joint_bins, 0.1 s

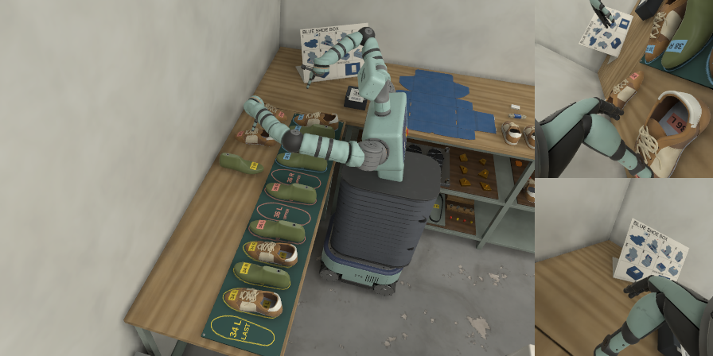R joints 144 86 -118 128 -140 125 -68, 474 -331 169, 30 0 -95, 1 -100 0, 81, tips 13 -11 103, 18 88 104, 3 89 105. L joints 108 37 -81 58 -76 66 107, 662 1 99, 19 0 -98, -3 100 -1, 81, tips 12 11 103, 17 -89 104, 4 -89 106. Torso joints 145. Base. Camera 153 1510 1348, 20 -67 -72, -96 -29 1

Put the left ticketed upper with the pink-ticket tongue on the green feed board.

128 128 128 128 128 128 128 255 128 128 128 128 128 128 128 128 128 122 125 128 126 128 123 126 255 128 128 128 128 128 128 128 128 128 128 128 128 128
